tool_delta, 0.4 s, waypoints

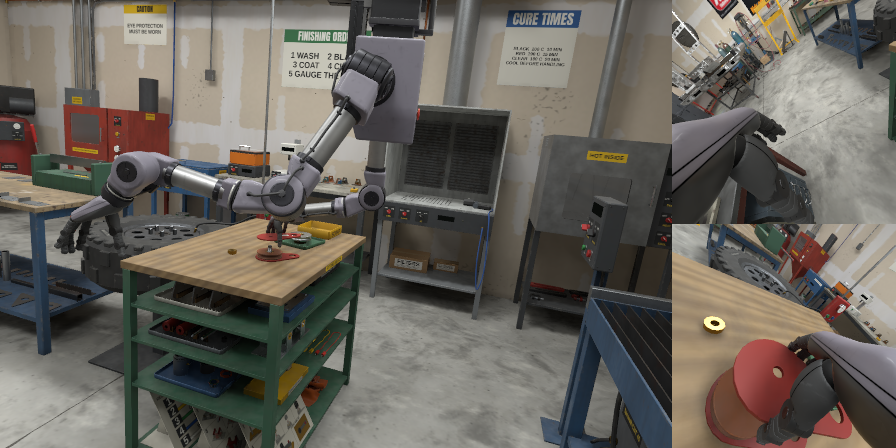R -207 463 1723, -3 100 5, -45 -6 89, 96, tips 16 -5 124, 27 115 119, 5 103 125, -16 101 122, -39 99 105. L -517 316 956, 0 100 0, 99 0 -16, 96, tips 15 12 123, 26 -105 124, 5 -106 125, -16 -106 122, -40 -102 103. Base. Camera 536, 2 21 98, 100 -9 0

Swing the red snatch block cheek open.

R473556472500500500489t499528501i499476507m500484501r500496501l500499501 L501500500 B500500500
